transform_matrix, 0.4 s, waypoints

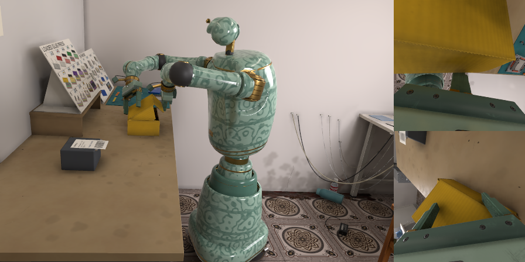R 542 -61 94, 5 62 -78, 44 -72 -54, 101. L 386 -77 91, 1 -42 -91, -9 -90 42, 0. Base. Camera 681 1431 528, -28 -90 -33, -96 27 9
right matrix: 0.896 0.441 0.047 0.542 0.321 -0.718 0.618 -0.061 0.306 -0.539 -0.785 0.094; gripper: 0.101
left matrix: 0.996 -0.088 0.007 0.386 -0.077 -0.904 -0.420 -0.077 0.043 0.418 -0.907 0.091; gripper: 0.000
base: 0.000 0.000 0.000

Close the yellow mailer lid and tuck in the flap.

right matrix: 0.899 0.436 0.044 0.541 0.319 -0.719 0.617 -0.060 0.301 -0.540 -0.786 0.092; gripper: 0.100
left matrix: 0.996 -0.088 0.009 0.413 -0.076 -0.904 -0.421 -0.080 0.045 0.419 -0.907 0.092
